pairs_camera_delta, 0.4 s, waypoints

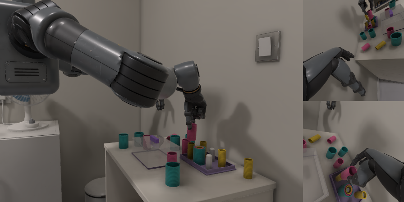R 156 90 890, -1 99 11, 53 -9 85, 18, tips 17 21 123, 25 66 125, 6 45 63, -14 43 56. L -6 33 1304, -1 99 11, -86 -7 50, 96, tips 17 13 122, 29 -106 123, 6 -107 125, -18 -107 121. Camera 319, 1 -99 -10

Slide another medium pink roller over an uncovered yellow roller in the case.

R: position x=+0 y=+22 z=+5 rotation rx=-0.8 ry=+0.0 rz=-0.5 grip=-15 thumb thumb_x=+1 thumb_y=+10 thumb_z=-2 index index_x=-1 index_y=-9 index_z=-2 middle middle_x=+0 middle_y=+0 middle_z=+0 ring ring_x=+0 ring_y=+0 ring_z=+0 | L: position x=+0 y=+0 z=+0
